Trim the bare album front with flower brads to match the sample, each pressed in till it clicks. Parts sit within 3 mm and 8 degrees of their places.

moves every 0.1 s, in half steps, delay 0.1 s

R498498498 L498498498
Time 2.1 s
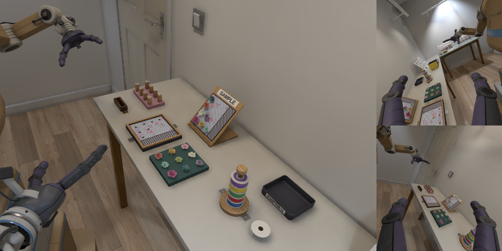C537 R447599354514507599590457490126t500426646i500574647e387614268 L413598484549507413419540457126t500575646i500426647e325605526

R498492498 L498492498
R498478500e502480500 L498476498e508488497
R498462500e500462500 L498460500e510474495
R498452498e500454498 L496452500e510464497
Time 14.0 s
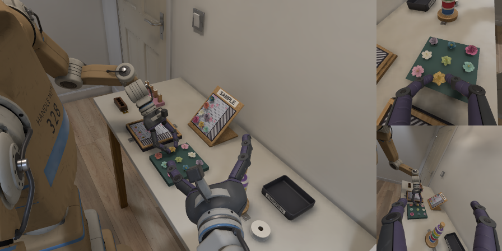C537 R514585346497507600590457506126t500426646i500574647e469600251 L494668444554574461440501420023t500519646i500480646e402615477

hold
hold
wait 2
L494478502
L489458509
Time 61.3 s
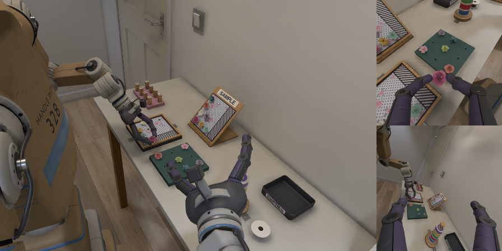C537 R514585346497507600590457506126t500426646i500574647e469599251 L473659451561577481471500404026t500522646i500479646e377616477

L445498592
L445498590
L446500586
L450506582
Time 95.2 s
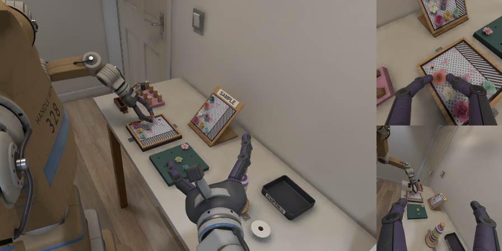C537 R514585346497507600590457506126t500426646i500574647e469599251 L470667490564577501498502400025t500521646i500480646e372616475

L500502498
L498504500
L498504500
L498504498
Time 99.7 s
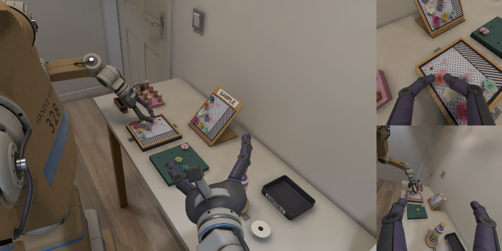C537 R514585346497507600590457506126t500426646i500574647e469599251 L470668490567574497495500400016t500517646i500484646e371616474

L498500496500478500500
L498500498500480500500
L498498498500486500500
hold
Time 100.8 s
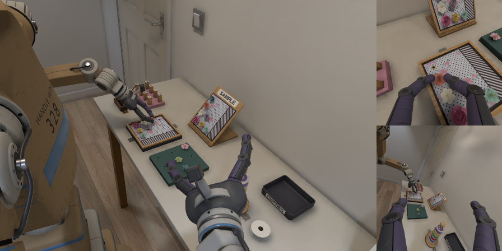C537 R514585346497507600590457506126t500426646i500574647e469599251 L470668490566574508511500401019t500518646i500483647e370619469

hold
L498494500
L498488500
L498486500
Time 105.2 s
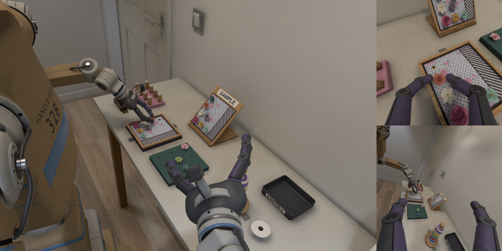C537 R514585346497507600590457506126t500426646i500574647e469599251 L470668490566574508511500401026t500521646i500479647e370619469

Lt500495500
Lt500495500i500505500
Lt500495500i500505500
Lt500498500i500505500
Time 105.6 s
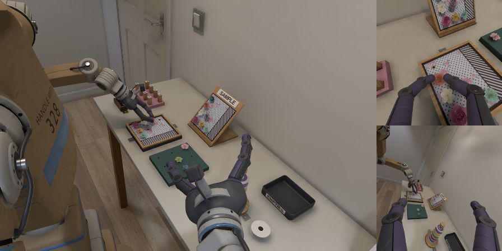C537 R514585346497507600590457506126t500426646i500574647e469599251 L470668490566574508511500401014t500515646i500485647e370619469

Lt500498499i500503499
Li500504498
Lt500495499i500506498
hold
L498498500500502500500
L498498500500508500500
L500496502500514500500
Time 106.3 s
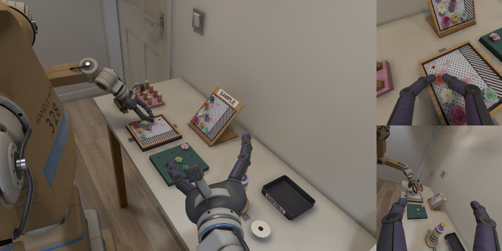C537 R514585346497507600590457506126t500426646i500574647e469599251 L470668490566575507510500400012t500514647i500485647e370618470

L500496502500518500500
L498496502500518498500
L498496500498512498500
L498496500500504500500
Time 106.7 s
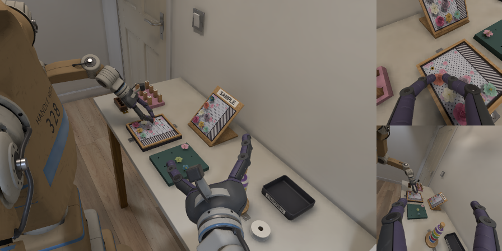C537 R514585346497507600590457506126t500426646i500574647e469599251 L470668490567574499498500400012t500514647i500485647e371616474

hold
hold
L500480496t500498499i500503499
L503464488t500499500i500501500
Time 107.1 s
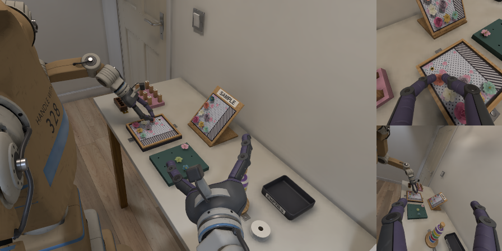C537 R514585346497507600590457506126t500426646i500574647e469600251 L470667490567574498497500400008t500512646i500487647e371616474

L519464462t500507501i500493501
L533478433500502500500t500514500i500487500
L544488415500508500500
L547494408502512500500
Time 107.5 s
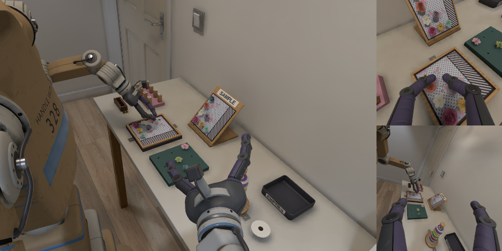C537 R514585346497507600590457506126t500426646i500574647e469599251 L476661480567574498496500400022t500520646i500481647e377619472

L549496406502516500500
L547498406502518498500
L547498406502520498500
L547496406502520500500
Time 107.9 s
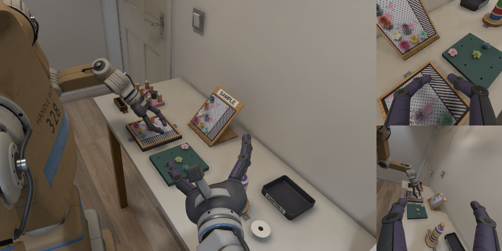C537 R514585346497507600590457506126t500426646i500574647e469599251 L487661459566574491484502401032t500525646i500476646e387624465

L547496406502518500500
L547498408502516500500
L547498406500514498500
L543498411500510498500e547504462
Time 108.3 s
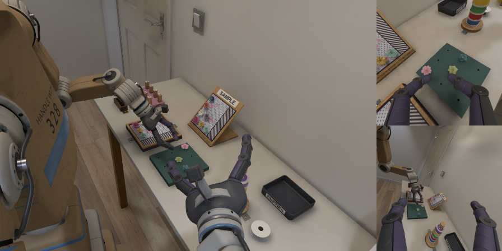C537 R514585346497507600590457506126t500426646i500574647e469599251 L498661438565575483471504404032t500525646i500476646e400626457

L538508421e538502469
L530518440
L516528467
L503534490
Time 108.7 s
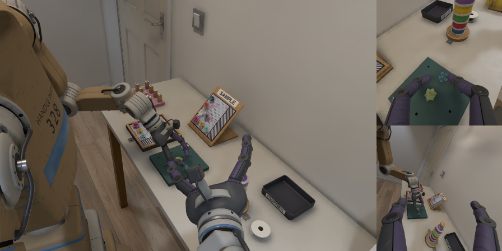C537 R514585346497507600590457506126t500426646i500574647e469600251 L506664422564575481468504405032t500525646i500476646e406627451

L496528502
L496514502
hold
L496500500
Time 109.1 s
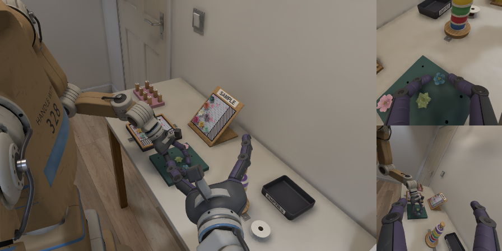C537 R514585346497507600590457506126t500426646i500574647e469600251 L507670422564574481468504405032t500525646i500476646e405627452

hold
hold
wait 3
L498496502t500496500i500504500
hold
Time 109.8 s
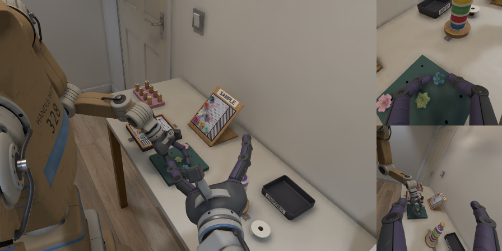C537 R514585346497507600590457506126t500426646i500574647e469600251 L506670422564574481468504405032t500525646i500476646e404627452

Lt500496500i500504500
L498498502500502500500t500496500i500504500
Lt500498499i500503499
Lt500498499i500504499
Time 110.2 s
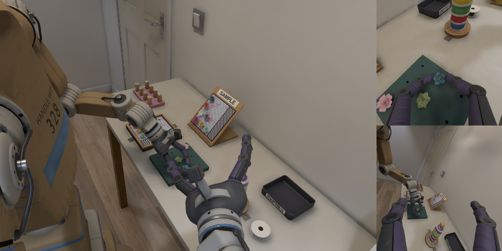C537 R514585346497507600590457506126t500426646i500574647e469600251 L506670422564574481467504406022t500520646i500481646e405627452

Lt500499500i500502500
Lt500498500i500503500
hold
Li500503499
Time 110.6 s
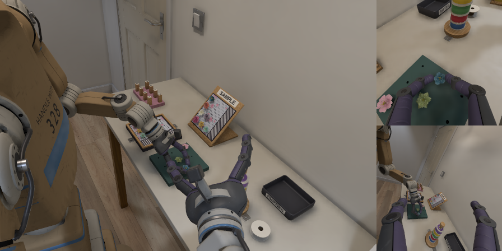C537 R514585346497507600590457506126t500426646i500574647e469600251 L506670422564574481467504406021t500519646i500482646e405627452

Lt500497499
hold
hold
L498494500t500498500
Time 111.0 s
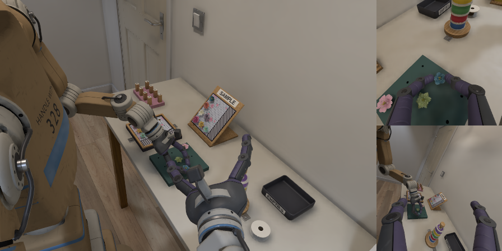C537 R514585346497507600590457506126t500426646i500574647e469600251 L506670422564574481467504406020t500519645i500482646e405627452

L498490500
L498488502
L498488502
L498488500
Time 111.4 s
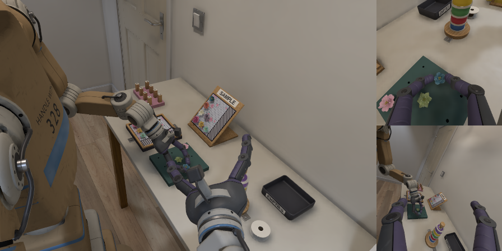C537 R514585346497507600590457506126t500426646i500574647e469600251 L506668422564574481467504406020t500519646i500482646e405627452

L498488500
hold
hold
hold
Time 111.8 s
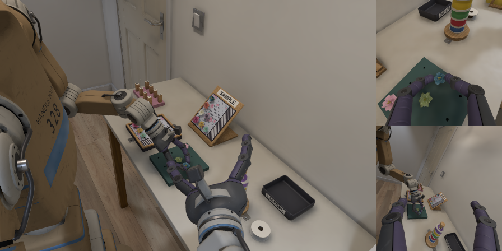C537 R514585346497507600590457506126t500426646i500574647e469600251 L507667422564574481467504406020t500519646i500482646e405627452

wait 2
L496476502
L493458511
L483460539
L473472566e492494527
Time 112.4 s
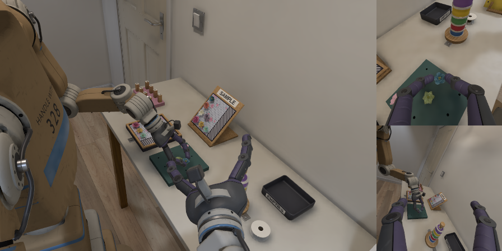C537 R514585346497507600590457506126t500426646i500574647e469600251 L505661426564574481467504406020t500519646i500482646e405627452

L464484587e483490543
L463494597e478488552
L459498601e472484556
L459498601
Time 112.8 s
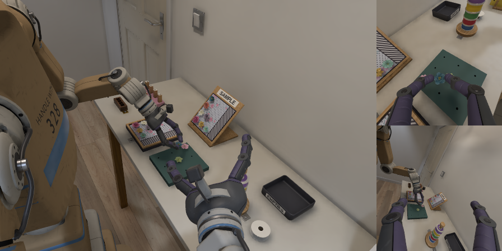C537 R514585346497507600590457506126t500426646i500574647e469600251 L497659446565574481467504406020t500519646i500482646e399624462

L459498597
L459498599
L461498597
L459498601
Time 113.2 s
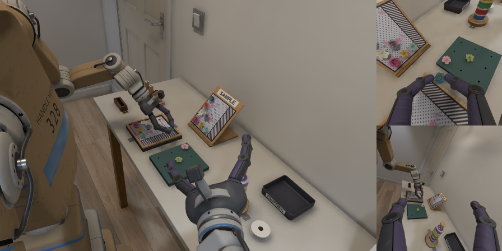C537 R514585346497507600590457506126t500426646i500574647e469599251 L489659467564574481467504406020t500519646i500482646e392619473

L459500599
L461500595
L464504589
L470512578
